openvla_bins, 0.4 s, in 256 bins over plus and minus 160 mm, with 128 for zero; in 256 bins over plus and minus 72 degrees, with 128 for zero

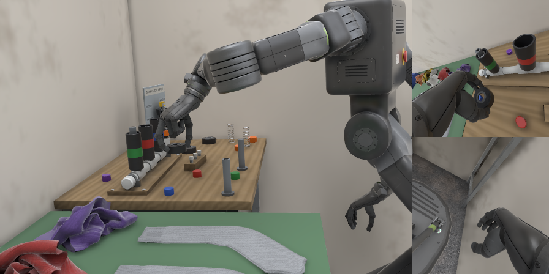R 577 334 1683, 6 98 20, -86 -5 51, 40, tips 15 20 124, 21 74 126, 4 75 125, -12 75 122, -28 77 109. L -81 21 1238, 7 98 21, 91 -15 39, 47, tips 15 -15 124, 24 -78 126, 6 -78 125, -10 -41 58, -21 -40 52. Base. Camera 1180, -6 -98 -20

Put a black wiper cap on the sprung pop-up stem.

128 128 128 128 128 128 106 128 128 128 128 128 128 128 128 128 128 128 128 128 128 128 91 93 126 127 102 122 86 128 128 128 128 128 128 128 128 128 127 127 127 128 127 127 128 128 128
